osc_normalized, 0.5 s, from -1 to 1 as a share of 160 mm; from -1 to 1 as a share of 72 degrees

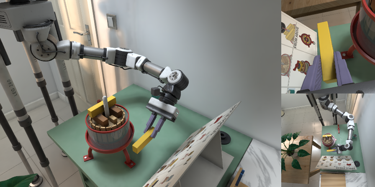R 803 -75 151, -15 -77 -62, -98 19 0, 21. Base. Camera 1012 -516 646, -40 73 -55, 88 47 -2

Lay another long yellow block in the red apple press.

[-0.468, -0.034, 0.469, -0.001, -0.001, -0.033, 0.80, 0.000, 0.000, 0.000]
